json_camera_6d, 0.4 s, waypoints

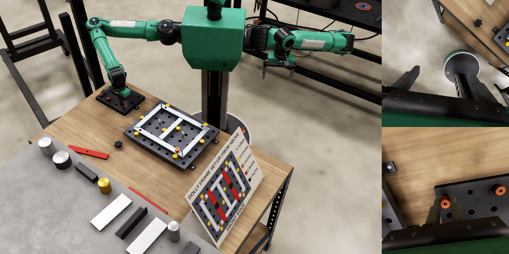R -369 -123 1967, 3 68 73, -80 -42 42, 21. L 399 -232 1668, 2 68 73, -99 -10 13, 110. Base. Camera 1411, -3 -68 -74
{"right": {"position": [-0.369, -0.123, 1.967], "rotation": [-0.596, 0.601, -0.532, -0.802, -0.422, 0.423], "gripper": 0.021}, "left": {"position": [0.399, -0.232, 1.668], "rotation": [-0.161, 0.727, -0.668, -0.987, -0.102, 0.127], "gripper": 0.110}, "base": [0.000, 0.000, 0.000]}

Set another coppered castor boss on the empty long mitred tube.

{"right": {"position": [-0.304, -0.138, 1.909], "rotation": [-0.596, 0.602, -0.532, -0.803, -0.421, 0.422], "gripper": 0.000}, "left": {"position": [0.400, -0.233, 1.668], "rotation": [-0.161, 0.726, -0.668, -0.987, -0.102, 0.127], "gripper": 0.110}, "base": [0.000, 0.000, 0.000]}
